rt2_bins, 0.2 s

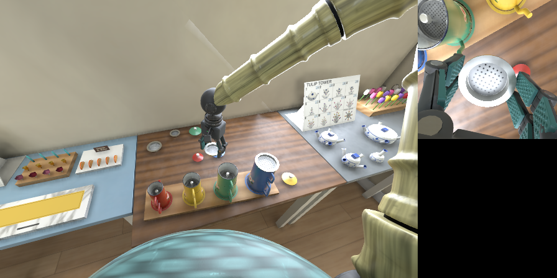R 579 -34 981, 1 0 -100, 58 82 0, 72. Base. Camera 131 -4 1489, 70 -2 -71, -3 -100 0

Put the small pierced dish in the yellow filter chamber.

0 96 149 129 128 127 134 114 128 128 128
